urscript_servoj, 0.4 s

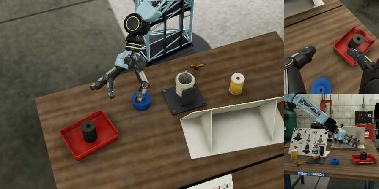R joints 12 51 -53 107 125 36 -13, 624 -640 186, 54 -53 -65, -70 -71 0, 82, tips 0 -54 176, 30 125 157, 0 51 178, -30 124 158. Torso joints 552. Camera 1599 -1082 1571, -54 29 -79, 50 86 -3
servoj([0.2033, 0.8939, -0.9299, 1.8593, 2.1783, 0.6243, -0.2203])
rq_move(118)
set_thumb([0.000, -0.054, 0.176])
set_index([0.030, 0.125, 0.157])
set_middle([0.000, 0.051, 0.178])
set_ring([-0.030, 0.124, 0.158])
set_torso([0.552])

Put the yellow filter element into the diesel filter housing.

servoj([0.0360, 0.7855, -0.9761, 2.0174, 2.1770, 0.6442, -0.3059])
rq_move(116)
set_index([0.030, 0.124, 0.157])
set_ring([-0.030, 0.124, 0.157])
